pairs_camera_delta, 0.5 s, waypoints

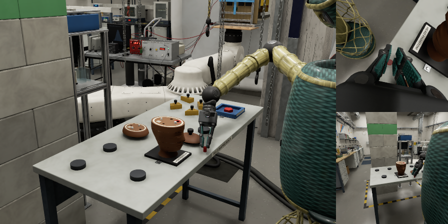R 168 142 1491, -15 96 -24, -97 -9 24, 14. Base. Camera 686, 1 -94 -34

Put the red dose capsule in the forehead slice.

position x=-58 y=-130 z=-66 rotation rx=+0.1 ry=+11.7 rz=+4.3 grip=-14 | base forward=+0 left=+0 turn_left=+0.0
